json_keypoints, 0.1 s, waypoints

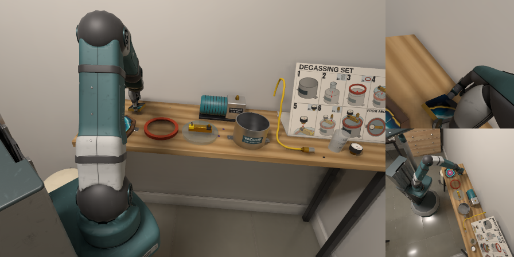R 449 438 39, 2 -1 -100, 65 76 0, 26, tips 15 18 124, 15 74 125, 7 44 64. Camera -74 -358 610, 61 53 -59, 69 -73 6
{"arm": {"points": [446.5, 439.6, 158.5, 434.1, 420.3, 38.5, 464.4, 455.4, 38.7], "thumb": [15.1, 17.8, 124.0], "index": [14.8, 74.5, 125.4], "middle": [6.6, 43.9, 63.7]}}

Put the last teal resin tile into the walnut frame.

{"arm": {"points": [397.0, 450.2, 168.4, 390.4, 437.3, 48.2, 409.5, 462.6, 48.6], "thumb": [15.9, 29.7, 122.1], "index": [16.8, 61.5, 123.4], "middle": [6.6, 44.8, 62.5]}}
